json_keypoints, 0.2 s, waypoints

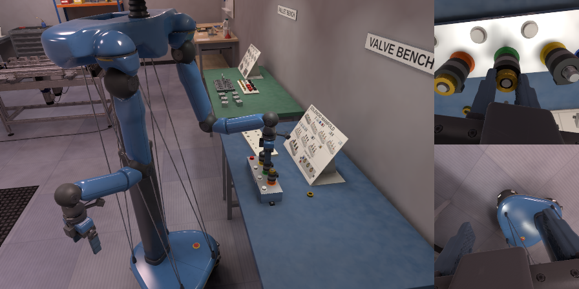R 43 -513 152, 0 0 -100, -99 12 0, 94. L 497 236 142, 0 0 -100, -24 97 0, 29. Base. Camera 761 -950 959, -35 78 -52, 92 40 -3
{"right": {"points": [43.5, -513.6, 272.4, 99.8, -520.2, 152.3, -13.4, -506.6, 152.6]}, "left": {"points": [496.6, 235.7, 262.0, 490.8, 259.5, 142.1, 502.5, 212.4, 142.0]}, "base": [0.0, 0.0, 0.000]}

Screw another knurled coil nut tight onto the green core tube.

{"right": {"points": [43.5, -513.6, 272.3, 99.8, -520.2, 152.2, -13.4, -506.6, 152.5]}, "left": {"points": [496.7, 235.7, 261.8, 489.0, 266.8, 141.9, 504.3, 205.2, 141.8]}, "base": [0.1, 0.1, 0.000]}
